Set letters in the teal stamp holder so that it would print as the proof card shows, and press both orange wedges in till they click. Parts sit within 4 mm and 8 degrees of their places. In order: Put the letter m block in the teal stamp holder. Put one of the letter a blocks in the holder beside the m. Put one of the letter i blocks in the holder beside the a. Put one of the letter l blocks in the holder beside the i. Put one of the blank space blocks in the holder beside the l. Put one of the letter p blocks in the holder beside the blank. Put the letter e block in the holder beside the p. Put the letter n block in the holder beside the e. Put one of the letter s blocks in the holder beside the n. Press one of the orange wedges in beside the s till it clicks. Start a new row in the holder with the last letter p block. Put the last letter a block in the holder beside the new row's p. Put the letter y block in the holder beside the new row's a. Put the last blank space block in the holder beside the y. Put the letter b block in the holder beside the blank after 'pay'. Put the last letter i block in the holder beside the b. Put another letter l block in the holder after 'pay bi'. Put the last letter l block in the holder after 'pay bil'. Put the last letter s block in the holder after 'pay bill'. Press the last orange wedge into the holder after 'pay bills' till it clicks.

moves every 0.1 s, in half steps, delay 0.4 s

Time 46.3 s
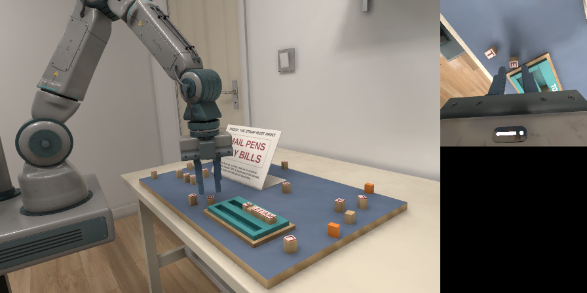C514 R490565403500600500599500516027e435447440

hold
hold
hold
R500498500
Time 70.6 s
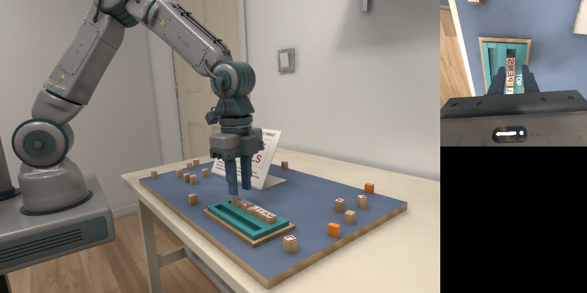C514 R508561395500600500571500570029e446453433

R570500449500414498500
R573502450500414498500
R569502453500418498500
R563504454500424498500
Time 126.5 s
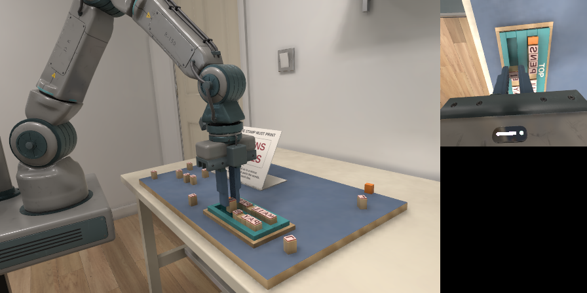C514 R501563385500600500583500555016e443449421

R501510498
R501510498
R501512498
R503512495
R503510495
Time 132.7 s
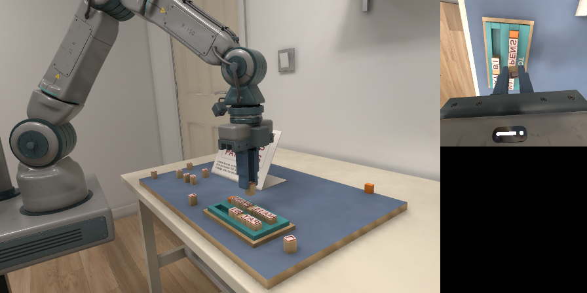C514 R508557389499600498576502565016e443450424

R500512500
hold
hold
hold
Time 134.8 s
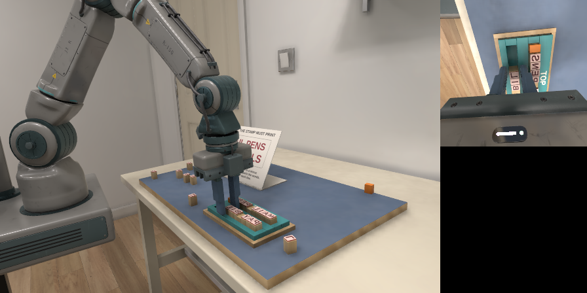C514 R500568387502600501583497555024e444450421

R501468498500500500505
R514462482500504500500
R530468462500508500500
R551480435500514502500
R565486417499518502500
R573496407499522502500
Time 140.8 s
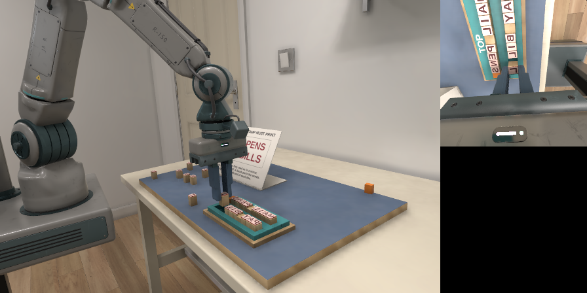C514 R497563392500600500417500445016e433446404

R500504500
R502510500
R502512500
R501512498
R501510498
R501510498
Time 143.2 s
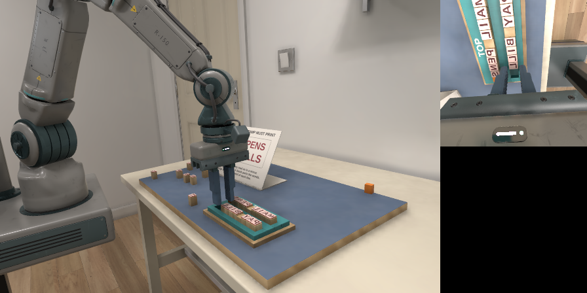C514 R497564391500600500415500447021e433446403

R464498594500576502500
R464500594500578500500
R466500594500578500500
R466498594500576500500
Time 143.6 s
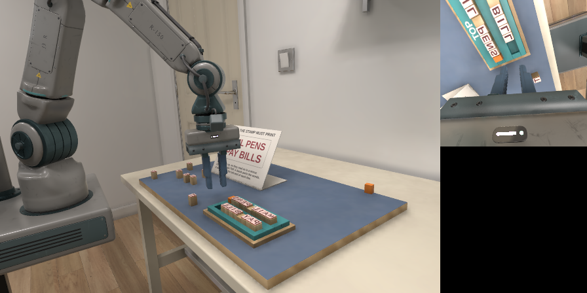C514 R493560404500600500402500480021e428442411

R466500590502574501500
R469504585502570501500
R474508572500560502500
R481510558500548500500
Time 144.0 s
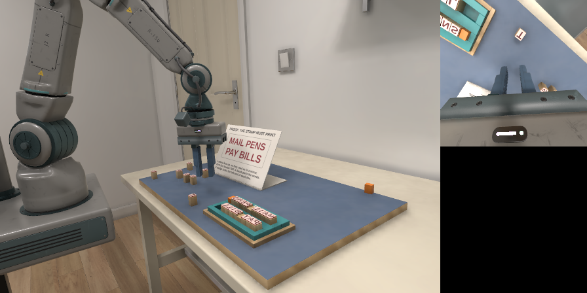C514 R486560424501600500406501534021e423440420

R486514538500532500500
R492516520502518500500
R498512509
R500506502
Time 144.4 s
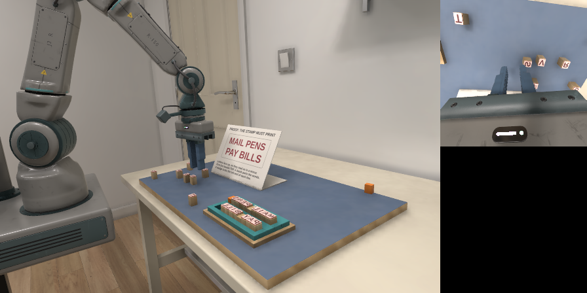C514 R480561441500600500433500574021e420439427

R500502500500500500500
hold
R500500500
hold
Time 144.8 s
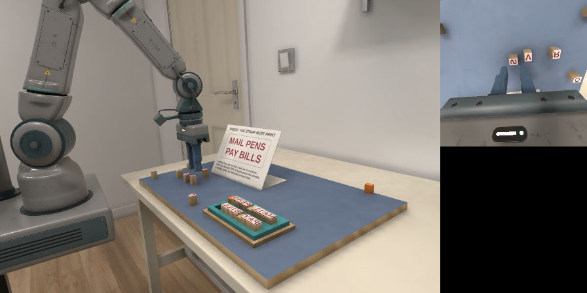C514 R478564447500600500446500584021e421440429

R500502500
R500514500
R500526500
R502528500
R500522500
R500512500
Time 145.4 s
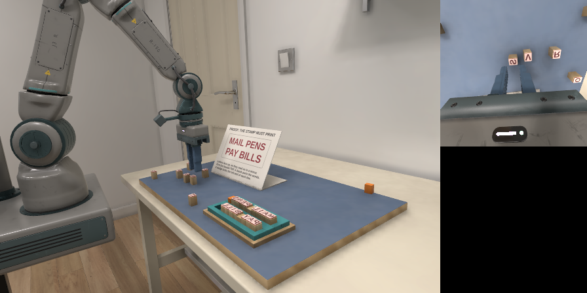C514 R478564447500600500446500584021e422440429

R500506500500500500479
hold
hold
hold
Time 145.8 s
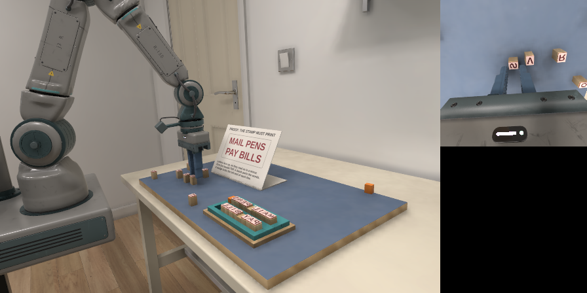C514 R478569447500600500446500584021e426441430

R500496500
R500482500
R500466498
R502454491500492500500
R506450480500482500500
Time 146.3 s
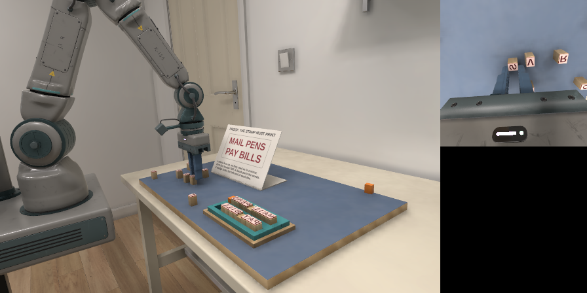C514 R478570447500600500446500584016e426442430

R514458456500462500500
R521468433500440500500
R530482415500426500500
R532490408498418500500
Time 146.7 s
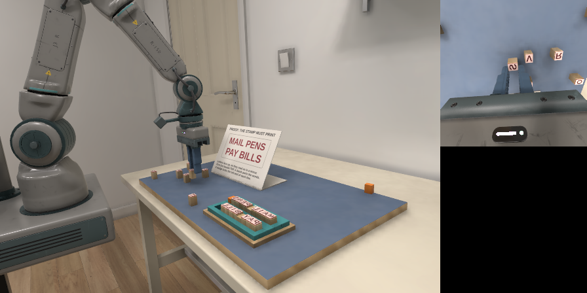C514 R478564446501600500444500583016e422440429

R531498404498416500500
R531500404500414498500
R529500405500414498500
R530500409498416499500
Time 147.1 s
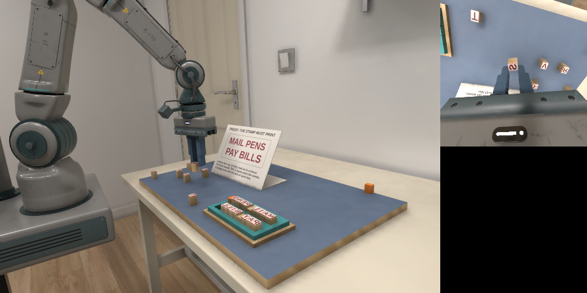C514 R482557434500600501417500556016e418438424

R528504416498422500500
R526510424500432500500
R519516440500448498500
R513522460500462498500
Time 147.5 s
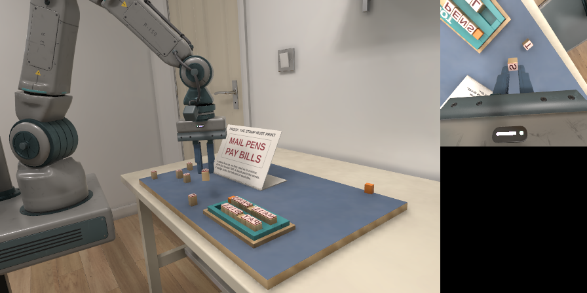C514 R489556414500600501400500499016e422440417

R508526480500480500500
R503526493500492500500
R500518500
R500508500
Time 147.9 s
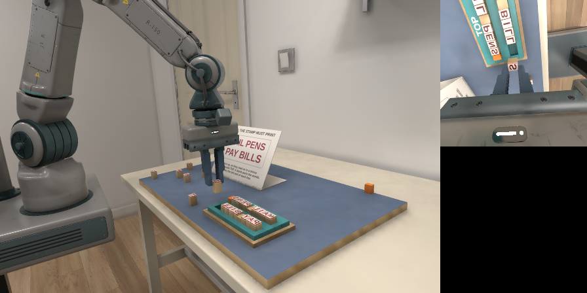C514 R493558398500600500412500453016e428442410

hold
hold
hold
hold
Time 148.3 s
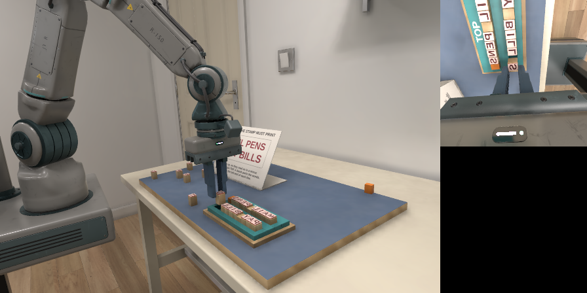C514 R494563396500600500417500444016e431444408

R500504500
R500508500
R501512498
R501512498
R501512498
R501510498
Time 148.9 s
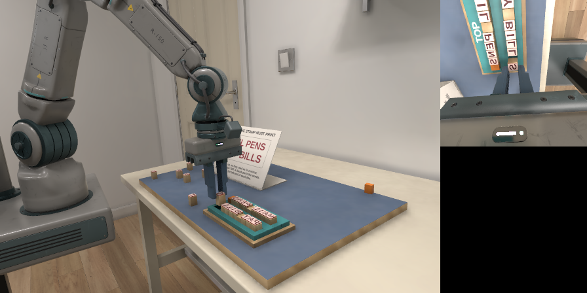C514 R494564396500600500417500444016e432444407

R503510495
R503510495
R501508498
R500504500500500500510
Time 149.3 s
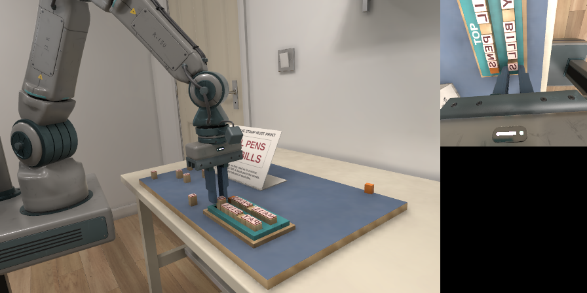C514 R495566395500600500417500444016e433445407

R498502500500500500508
hold
R500500500
hold
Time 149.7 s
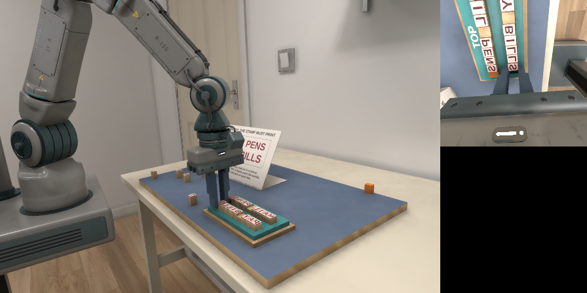C514 R495568395500600500417500444016e435446406

hold
R500484500
R502470501500502500509
R520462506500510498500
R541468509501520496500
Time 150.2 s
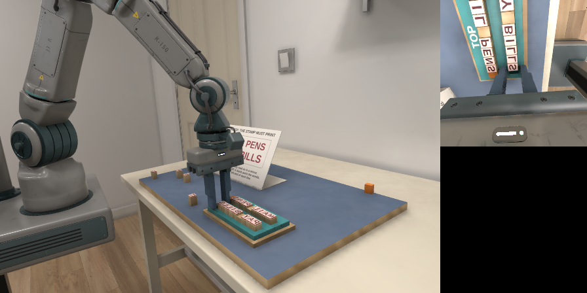C514 R495568395500600500417500444024e435446406

R571476514504534493500
R595486519506546490500
R614494523504554491500
R621498525504558489500
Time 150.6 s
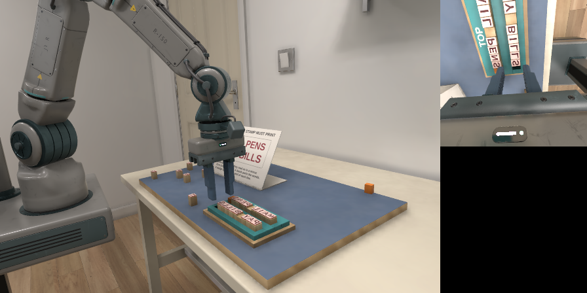C514 R498563395501600500414501448033e433445407

R622498523501558487500
R620500521501558487500
R620500523499558486500
R622500521497560486500
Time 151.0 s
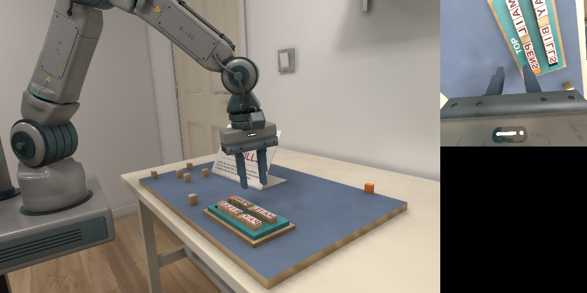C514 R518560399507600502402508480033e441449409

R621498519495560487500
R619500517495558489500
R617500518493556489500
R611502517493554489500
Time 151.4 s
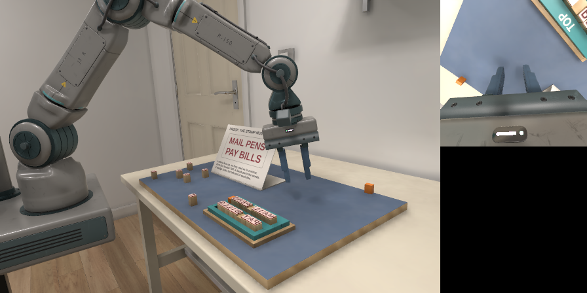C514 R543560403516599497404516521033e455459414

R596506515494548491500
R576512509494538493500
R548518505495524495500
R527520502497514497500
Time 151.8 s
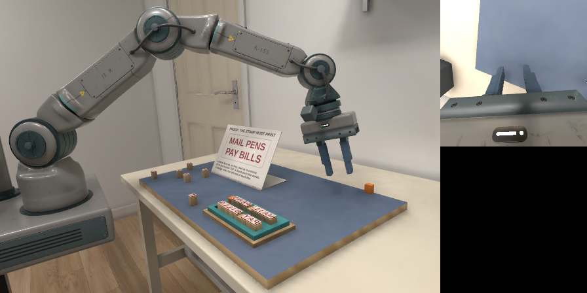C514 R567559407520597485422525557033e470475424

R510512500
R503506497500502498500
hold
hold
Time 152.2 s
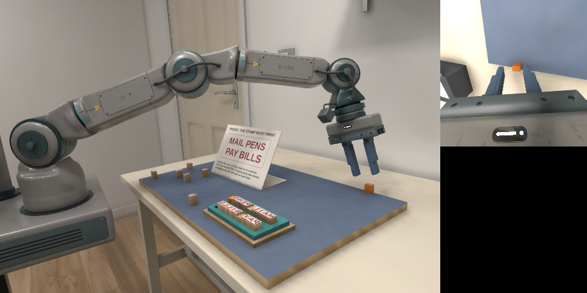C514 R581562410519595477438530573033e481498427

R500516502500498500500
R500532502
R500534502
R502524500
